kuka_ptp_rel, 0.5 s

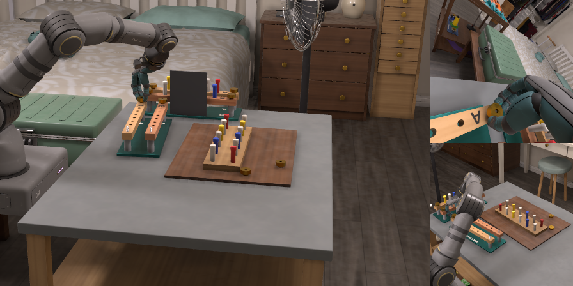R joints 2 38 56 83 6 70 -89, 348 337 81, 1 0 -100, -68 73 -1, 19, tips 11 23 104, 18 55 105, 3 54 104. Torso joints 366. Base. Camera 834 -1588 662, -13 93 -34, 99 15 2

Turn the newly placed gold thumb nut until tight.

PTP_REL {A1 -1.78, A2 -25.56, A3 -6.35, A4 22.96, A5 6.12, A6 -32.57, A7 47.06}
GRIP(2.4)
SET_thumb({thumb_x 0.9, thumb_y 5.3, thumb_z -1.3})
SET_index({index_x -0.5, index_y -3.5, index_z -0.4})
SET_middle({middle_x 0.0, middle_y -1.4, middle_z 0.0})
